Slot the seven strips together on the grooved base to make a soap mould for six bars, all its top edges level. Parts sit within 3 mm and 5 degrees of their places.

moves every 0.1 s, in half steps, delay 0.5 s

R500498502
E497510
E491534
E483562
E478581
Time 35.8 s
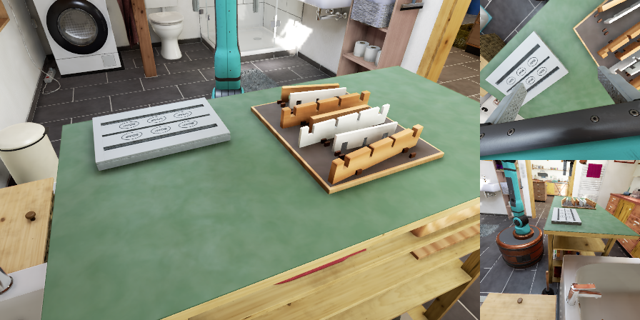C538 R493535417500600500600500494110

E479577
E486554
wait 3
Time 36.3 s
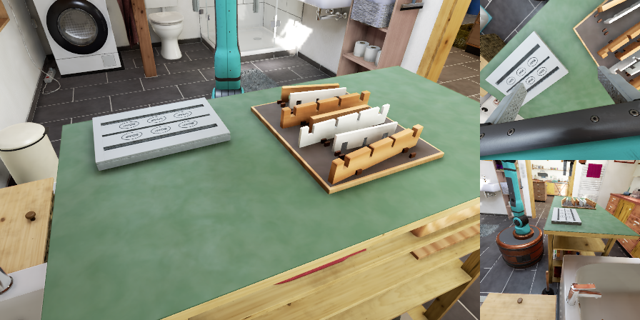C538 R493535417500600500600500494110

hold
hold
hold
R510502497500500500460
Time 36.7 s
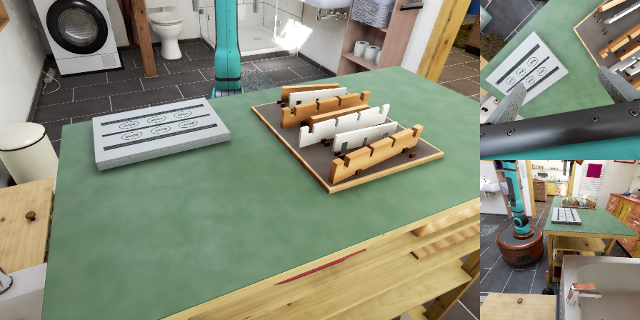C538 R493535417500600500600500494110

R521508489500502500460
R543518476500508500460
R564530462500516500460
R587540448500528500460
R605548439500540500480
R615552432498546500500
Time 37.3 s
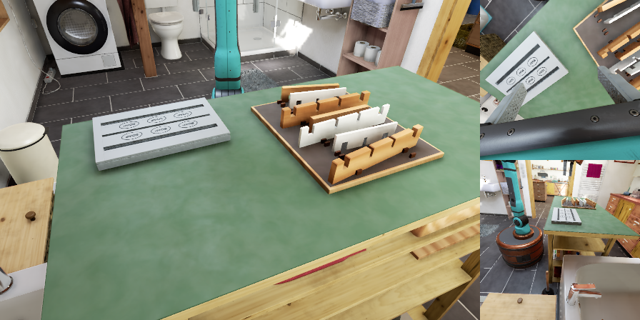C538 R494535417500600500600500494097

R620556429500550500500
R621556428498552499500
R622558427499552498500
R622556427499552498500
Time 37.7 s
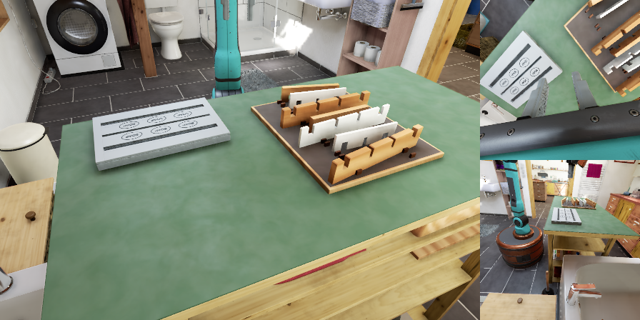C538 R503540411500600500599500486028

R623556427499552498500
R622558428500552500500
R621556426500552500500
R620558427500552500500
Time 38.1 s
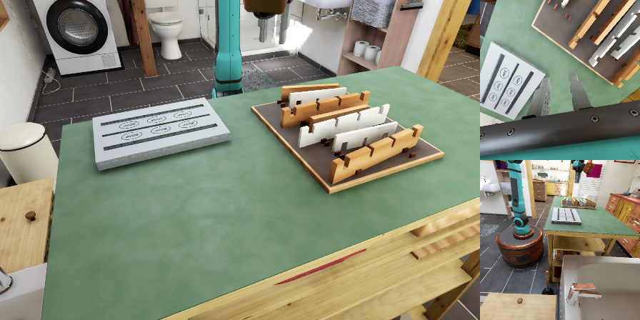C538 R521549400499600500592501461028

R620556428499552498500
R612554431499546499500
R604548440499540499500
R584538451498528499500
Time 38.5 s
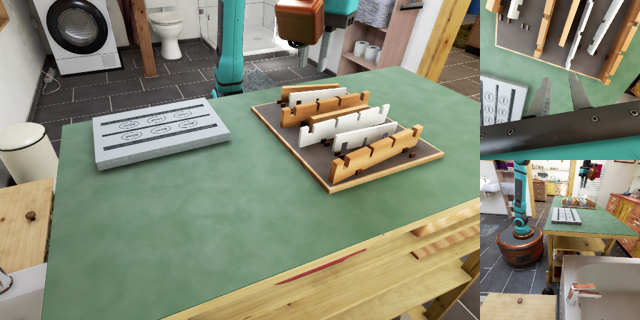C538 R540557389500600500578501437028

R565528462
R538520477
R522514487
hold
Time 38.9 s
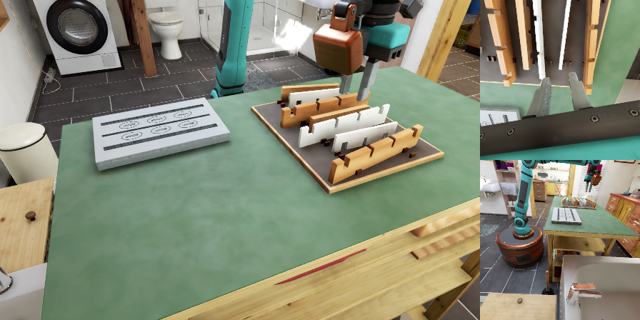C538 R558566378499600500559501419028

R503502499
hold
hold
hold
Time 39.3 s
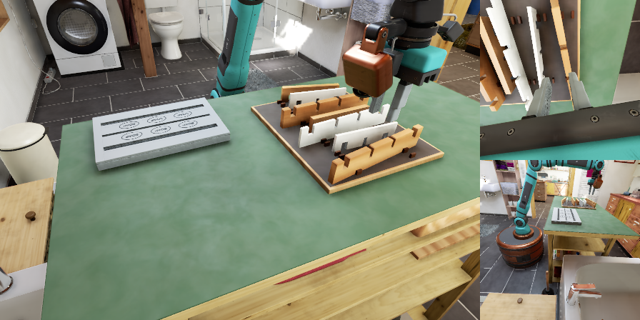C538 R568571372500600500551500414028

hold
hold
hold
R495494504
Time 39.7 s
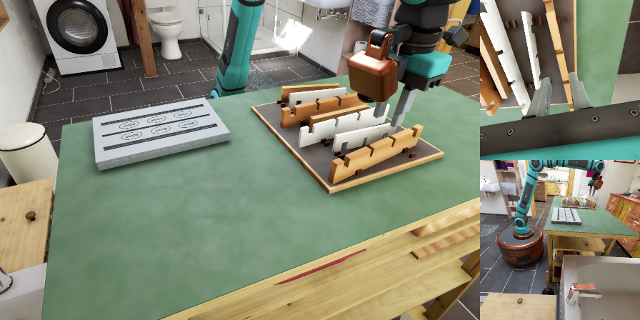C538 R568572371500600500551500414028

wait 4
R501506498
R504518493
R505540491500502500500
R504560493
R502570497
R500568500
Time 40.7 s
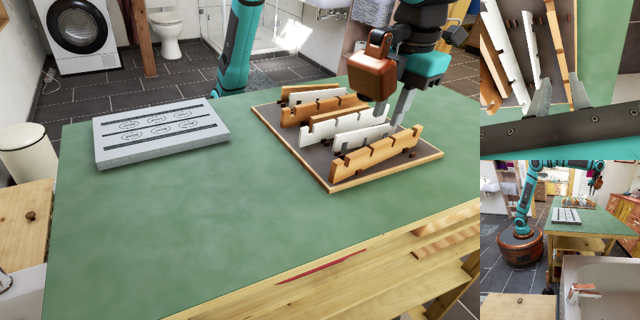C538 R568572371500600500551500414028

R499554502
R498536503
R498520503
hold
